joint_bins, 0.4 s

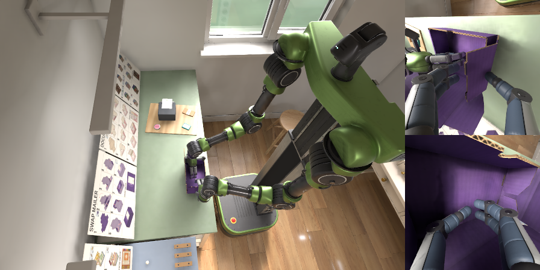R joints -11 2 78 -7 -75 -80, 469 -78 22, 5 56 -83, -11 82 56, 4, tips 0 -10 144, 12 11 147, -12 11 147. L joints -20 -3 96 -8 -85 -72, 454 30 102, 13 -58 -81, 13 82 -56, 46, tips 0 32 146, 12 -31 147, -12 -31 147. Torso joints 776. Base. Camera 591 453 1387, -15 -51 -85, -98 18 6

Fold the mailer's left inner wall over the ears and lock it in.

128 128 128 128 128 128 80 128 128 128 128 128 128 128 128 128 97 140 116 110 117 156 89 128 128 128 128 128 128 128 128 128 128 128 128 128
